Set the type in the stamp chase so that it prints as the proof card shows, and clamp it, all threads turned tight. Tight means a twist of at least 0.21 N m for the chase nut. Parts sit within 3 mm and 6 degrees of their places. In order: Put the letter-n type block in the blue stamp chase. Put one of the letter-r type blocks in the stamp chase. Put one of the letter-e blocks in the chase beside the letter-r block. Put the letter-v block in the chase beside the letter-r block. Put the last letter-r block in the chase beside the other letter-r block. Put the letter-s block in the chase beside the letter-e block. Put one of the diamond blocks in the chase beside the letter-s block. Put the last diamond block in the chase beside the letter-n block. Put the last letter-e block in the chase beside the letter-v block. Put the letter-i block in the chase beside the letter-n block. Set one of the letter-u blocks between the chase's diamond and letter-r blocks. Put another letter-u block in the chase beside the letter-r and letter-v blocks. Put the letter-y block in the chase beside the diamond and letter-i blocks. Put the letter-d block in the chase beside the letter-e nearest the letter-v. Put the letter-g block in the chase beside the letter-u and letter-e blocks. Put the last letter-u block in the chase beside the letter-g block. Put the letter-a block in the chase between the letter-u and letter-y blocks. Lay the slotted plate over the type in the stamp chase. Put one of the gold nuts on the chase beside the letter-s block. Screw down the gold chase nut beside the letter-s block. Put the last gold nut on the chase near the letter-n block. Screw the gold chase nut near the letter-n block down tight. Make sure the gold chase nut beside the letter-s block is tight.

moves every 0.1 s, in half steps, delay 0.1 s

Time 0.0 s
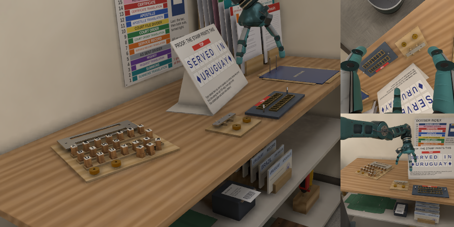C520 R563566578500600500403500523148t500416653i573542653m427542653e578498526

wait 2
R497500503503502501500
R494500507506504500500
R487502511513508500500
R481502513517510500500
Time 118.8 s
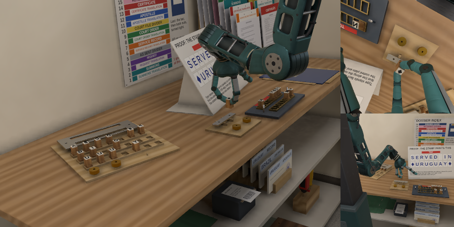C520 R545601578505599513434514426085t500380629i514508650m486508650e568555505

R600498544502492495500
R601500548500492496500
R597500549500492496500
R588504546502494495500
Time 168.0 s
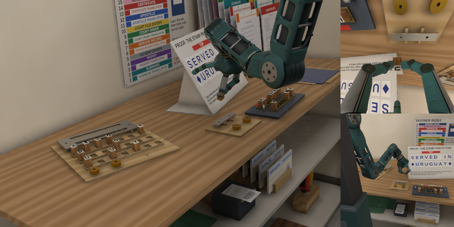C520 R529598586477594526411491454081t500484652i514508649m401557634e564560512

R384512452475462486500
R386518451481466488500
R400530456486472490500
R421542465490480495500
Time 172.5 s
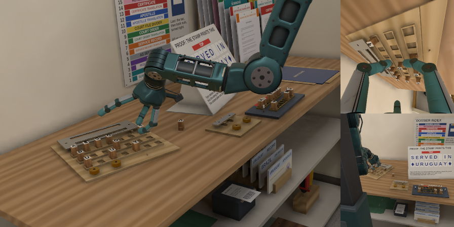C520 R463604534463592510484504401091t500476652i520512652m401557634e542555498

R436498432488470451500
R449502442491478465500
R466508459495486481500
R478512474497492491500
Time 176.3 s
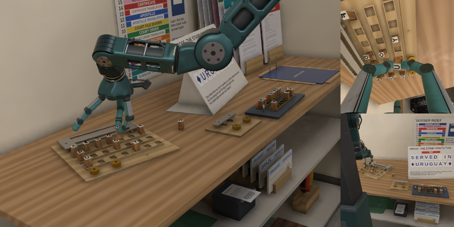C520 R457598525488599499482496402081t500484653i514508650m401557634e524543498

R577498563495576526500
R569502560493574528500
R564504557492572531500
R561502554492570531500
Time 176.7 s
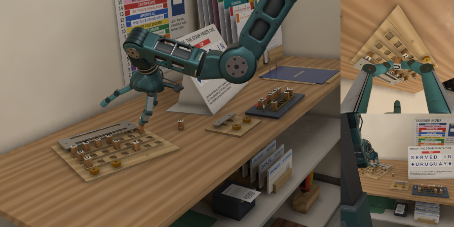C520 R474598539466594508432481429081t500484653i514508650m401557634e543555502

R557502551490570531500
R556502552487568535500
R554504553485568535500
R553502551484566536500
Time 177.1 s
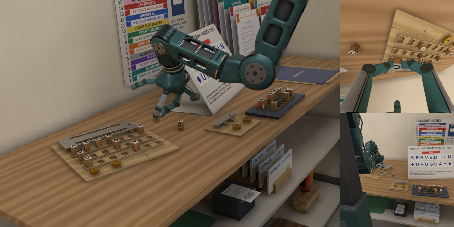C520 R485598550451584521414457471081t500484653i514508650m401557634e555560503

R553502551484566536500
R553502551482566537500
R555502550480564537500
R555502550478562538500
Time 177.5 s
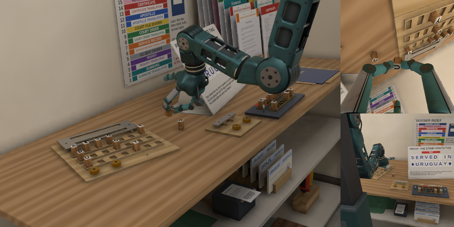C520 R495598559444575535423437512081t500484653i514508650m401557634e563562503

R556502552476564539500
R557502551473562538500
R559502549471562536500
R561502548468562535500
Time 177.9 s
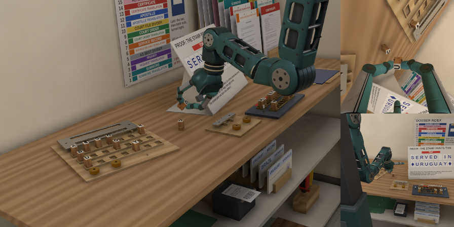C520 R507598570443566549458426552081t500484653i514508650m401557634e571564501

R561500548468562535500
R562500545468560533500
R564502545465562532500
R565502542462562529500
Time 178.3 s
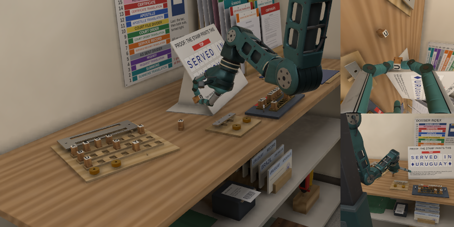C520 R521598580451565558506436577081t500484653i514508650m401557634e575564500

R565500542461560527500
R564498540460560525500
R563498538460562524500
R565500536459564522500
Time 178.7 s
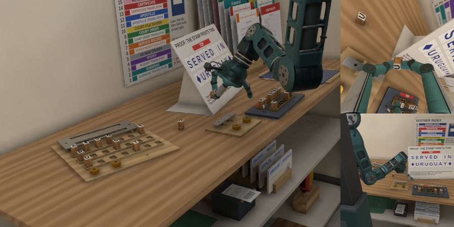C520 R535598588463573558552465578081t500484653i514508650m401557634e577564504

R565500536460564519500
R562500535459562517500
R561498533459562515500
R561500533458564514500
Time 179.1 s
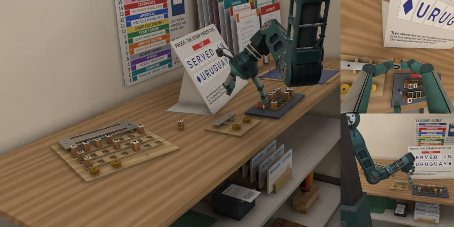C520 R550598595477586546588498547081t500484653i514508650m401557634e580562512

R562500535460566513500
R561500533461566510500
R563498532460568508500
R564498534460568506500
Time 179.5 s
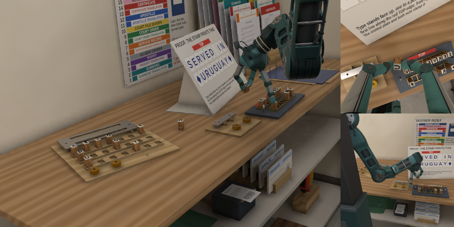C520 R564599601487595528599514499081t500484652i514508650m401557634e583559520

R567500537461568504500
R568500539462568501500
R571500542464570501500
R575500547467570497500
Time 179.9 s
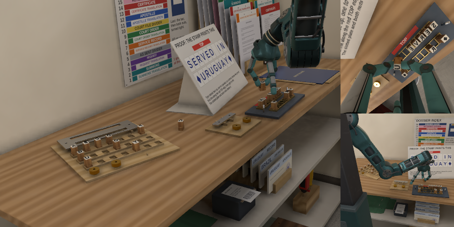C520 R576599607492599508588510454081t500485652i514508650m401557634e586555529

R581502551469570497500
R582506553473564495500
R577512552479554495500
R557518538485540495500
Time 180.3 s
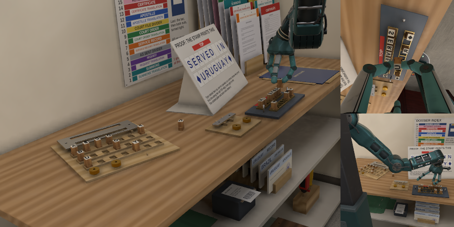C520 R593600617493599489556495418081t500485652i514508650m401557634e592545543

R537522525492526495500
R517518511499514496500
R506506504
hold
